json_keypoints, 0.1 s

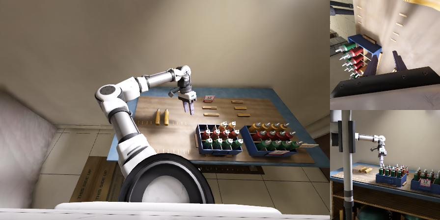R 653 -134 911, -45 -24 -86, 73 45 -51, 43. Base. Camera 245 1 1451, 61 1 -79, 2 -100 0
{"arm": {"points": [707.9, -104.7, 1014.2, 630.5, -147.6, 927.3, 676.2, -119.6, 895.2]}, "base": [0.0, 0.0, 0.000]}

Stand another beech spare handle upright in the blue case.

{"arm": {"points": [727.3, -77.6, 1005.0, 651.1, -117.0, 915.5, 684.8, -71.7, 888.7]}, "base": [0.0, -0.2, 0.000]}
